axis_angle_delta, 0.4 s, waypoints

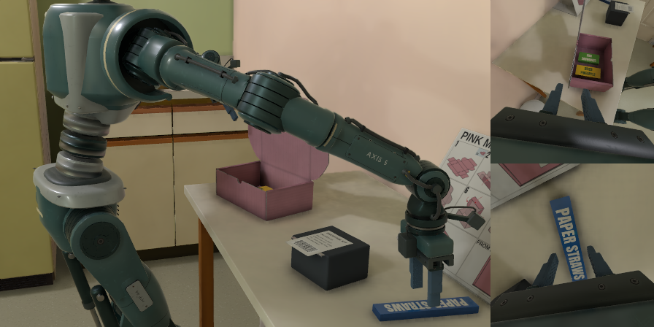R 379 -670 825, 9 -4 -100, -38 -92 0, 56. L 499 173 988, 11 -70 -70, -99 -5 -10, 36. Base. Camera -373 -1259 1320, 51 82 -28, 85 -53 1

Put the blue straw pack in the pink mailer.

right position: 0.2 -0.1 -3.2; rotation: 0.21 0.11 -0.97 0.5; gripper: 4.9
left position: 0.0 0.0 0.0; rotation: -0.10 -0.26 0.96 0.3
base: 0.0 0.0 0.0
